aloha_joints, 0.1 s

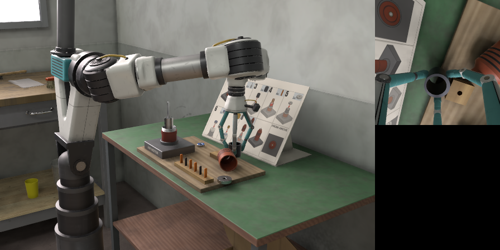R joints 112 46 -117 97 -80 74 58, 539 -184 858, 0 0 -100, -98 19 0, 40, tips 0 -27 199, 23 13 199, -23 13 199. Torso joints 286. Camera -433 -1378 1424, 52 80 -30, 84 -54 0
[1.950, 0.796, -2.036, 1.696, -1.400, 1.297, 1.020, 0.23, 0.000, -0.027, 0.199, 0.023, 0.013, 0.199, -0.023, 0.013, 0.199, 0.286]

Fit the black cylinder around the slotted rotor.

[1.961, 0.796, -2.030, 1.699, -1.392, 1.309, 1.021, 0.14, 0.000, -0.012, 0.194, 0.003, 0.001, 0.192, -0.003, 0.002, 0.192, 0.286]
